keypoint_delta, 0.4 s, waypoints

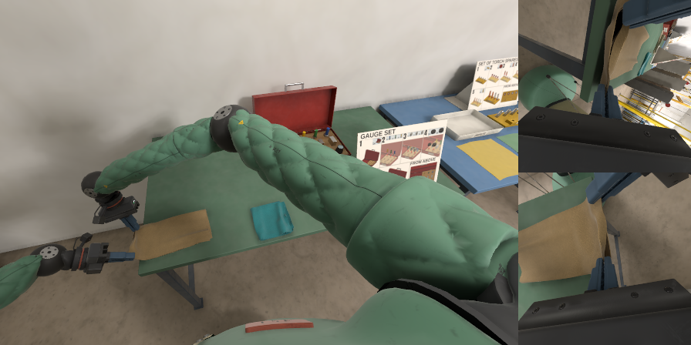R -460 750 377, 24 94 -23, -94 17 -30, 2. L -438 757 270, 79 56 25, 54 -83 17, 3. Base. Head -14 49. Camera 796, 1 75 66, 100 -1 0

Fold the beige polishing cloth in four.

R519480507498501500506500502 L543450514458557488456543487 B500500500
